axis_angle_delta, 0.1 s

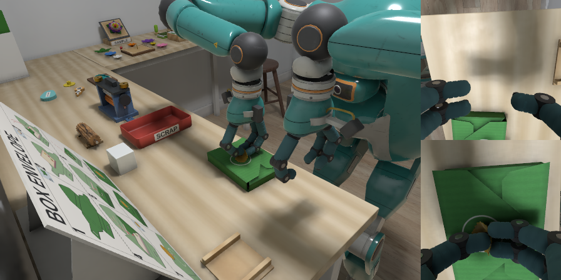R 436 -86 33, 7 -1 -100, -99 10 -7, 0, tips 0 -8 128, 12 5 130, -12 5 130. L 469 93 99, 1 -1 -100, 100 -10 1, 40, tips 0 29 130, 12 -28 131, -12 -28 131. Base. Camera 844 329 436, -52 -68 -53, -77 64 -7

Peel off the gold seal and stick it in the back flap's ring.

right position: -0.1 0.0 -0.3; rotation: 0.13 0.99 0.00 7.8; thumb: 0.0 0.1 0.0; index: 0.0 -0.1 0.0; middle: 0.0 -0.1 -0.1
left position: 0.0 0.0 0.0; gripper: 4.0; thumb: 0.0 0.0 0.0; index: 0.0 0.0 0.0; middle: 0.0 0.0 0.0
